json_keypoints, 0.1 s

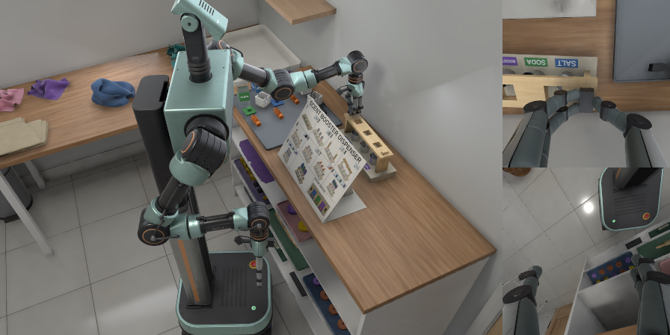R 206 -280 40, 0 -11 -99, 9 99 -11, 126, tips 0 -75 146, 12 74 147, -12 74 147. L 611 415 153, 4 -1 -100, -31 95 -2, 15, tips 0 16 144, 12 -16 146, -12 -15 146. Base. Camera 250 -1081 1315, -5 71 -71, 100 1 -6
{"right": {"points": [205.6, -266.3, 159.2, 199.7, -352.1, 48.1, 212.4, -207.4, 31.9], "thumb": [0.0, -74.9, 145.6], "index": [11.5, 73.7, 146.7], "middle": [-11.5, 73.7, 146.7]}, "left": {"points": [607.1, 416.1, 272.5, 606.0, 431.7, 152.3, 616.8, 398.8, 152.9], "thumb": [0.0, 16.3, 144.4], "index": [11.5, -15.7, 145.7], "middle": [-11.5, -15.0, 146.0]}, "base": [0.0, 0.0, 0.000]}

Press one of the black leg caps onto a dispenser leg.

{"right": {"points": [205.5, -266.2, 159.2, 199.8, -351.9, 48.1, 212.5, -207.3, 31.9], "index": [11.5, 73.6, 146.8], "middle": [-11.5, 73.6, 146.8]}, "left": {"points": [607.2, 416.5, 268.3, 608.4, 425.3, 148.2, 614.7, 406.2, 148.5], "thumb": [0.0, -6.8, 133.3], "index": [11.5, 2.5, 138.4], "middle": [-11.5, 5.8, 136.2]}, "base": [0.0, -0.1, 0.000]}
